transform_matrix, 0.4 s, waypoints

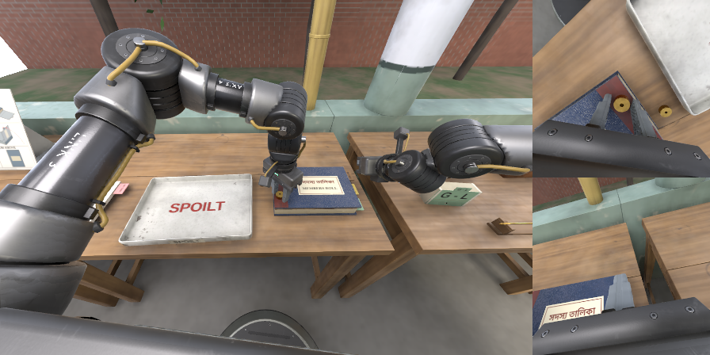R 601 -258 123, 81 10 -57, 13 -99 0, 0. L 487 -1 64, 0 0 -100, 66 75 0, 35. Base. Head 6 46. Camera 130 8 503, 69 7 -72, 10 -99 0
right matrix: 0.566 0.128 0.815 0.601 0.077 -0.992 0.102 -0.258 0.821 0.005 -0.571 0.123; gripper: 0.000
left matrix: -0.751 0.660 0.000 0.487 0.660 0.751 -0.002 -0.001 -0.001 -0.001 -1.000 0.064; gripper: 0.035
base: 0.000 0.000 0.000
head: 0.100 0.799

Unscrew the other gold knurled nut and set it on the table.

right matrix: 0.566 0.128 0.814 0.601 0.077 -0.992 0.102 -0.258 0.821 0.005 -0.571 0.123
left matrix: -0.504 0.864 0.000 0.488 0.864 0.504 -0.001 0.000 -0.001 -0.001 -1.000 0.063
